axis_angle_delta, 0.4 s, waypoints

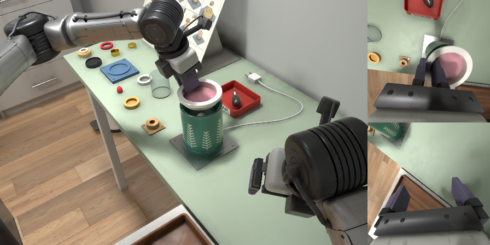R 470 -93 205, 23 43 -88, 70 -70 -16, 94. L 537 281 171, 28 0 -96, 0 -100 0, 17. Base. Camera 184 -305 635, 37 66 -65, 83 -55 -9

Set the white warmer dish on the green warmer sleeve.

right position: 0.0 0.0 0.0
left position: 0.0 0.0 -1.4; rotation: -0.37 0.01 -0.93 0.9; gripper: 0.0
base: 0.0 0.0 0.0
